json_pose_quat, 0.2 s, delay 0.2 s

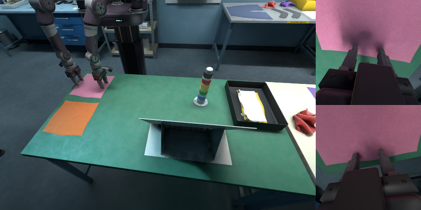R 403 -254 822, 1 0 -100, 100 -6 1, 50. L 414 -47 821, 0 1 -100, -100 6 0, 50. Base. Camera 1144 490 1503, -64 -12 -76, -15 99 -4
{"right": {"position": [0.403, -0.254, 0.822], "rotation": [0.002, 0.728, 0.686, 0.003], "gripper": 0.050}, "left": {"position": [0.414, -0.047, 0.821], "rotation": [0.003, -0.684, 0.729, 0.001], "gripper": 0.050}, "base": [0.000, 0.000, 0.000]}

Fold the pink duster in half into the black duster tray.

{"right": {"position": [0.403, -0.254, 0.813], "rotation": [0.003, 0.728, 0.686, 0.004]}, "left": {"position": [0.414, -0.046, 0.812], "rotation": [0.004, -0.684, 0.729, -0.001]}}
